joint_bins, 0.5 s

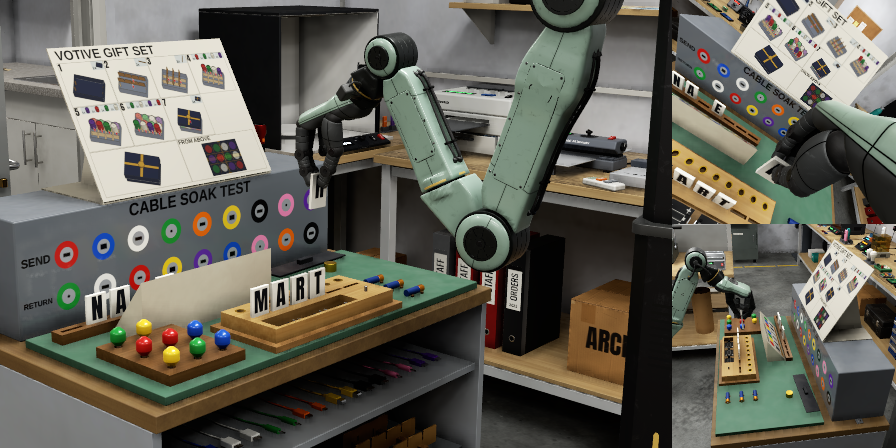R joints 0 11 141 -6 -111 6, 532 -2 263, 7 1 -100, 98 -18 7, 1, tips 19 45 148, 30 65 149, 8 66 149, -13 51 67. Torso joints 727. Base. Camera -462 1568 627, 51 -83 -24, -85 -52 1

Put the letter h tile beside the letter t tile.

139 82 105 136 189 125 0 128 128 128 128 128 128 128 128 128 128 128 128 128 128 128 128
